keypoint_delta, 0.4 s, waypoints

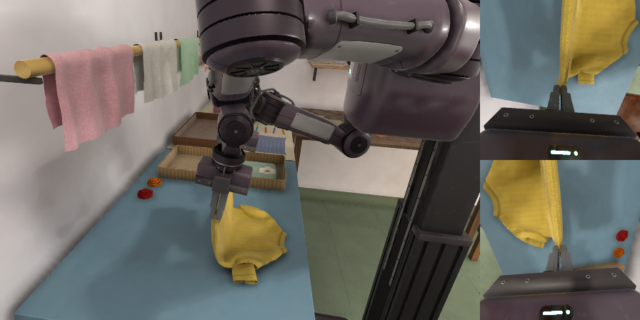R -4 384 811, -15 99 2, -98 -15 11, 4. L -31 384 576, -15 99 2, 98 15 -11, 3. Base. Camera 547, 2 40 91, 100 -6 0

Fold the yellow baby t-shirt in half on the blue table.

R470523504512501498503501499 L471523504500500499508502498 B500500500
